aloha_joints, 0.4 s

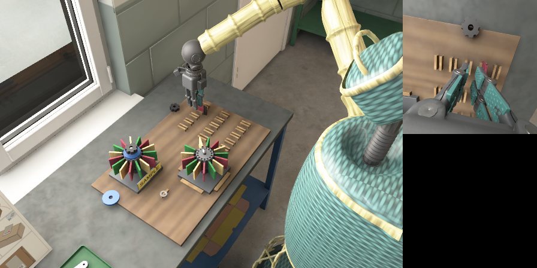R joints 134 32 38 108 -57 -60 55, 713 -174 92, -1 1 -100, -11 -99 -1, 15. Torso joints 446. Camera 60 681 1046, 40 -56 -73, -81 -59 0
[2.340, 0.563, 0.666, 1.880, -1.001, -1.048, 0.966, 0.13, 0.446]

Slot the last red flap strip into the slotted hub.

[2.303, 0.592, 0.661, 1.815, -1.026, -1.070, 0.784, 0.13, 0.446]
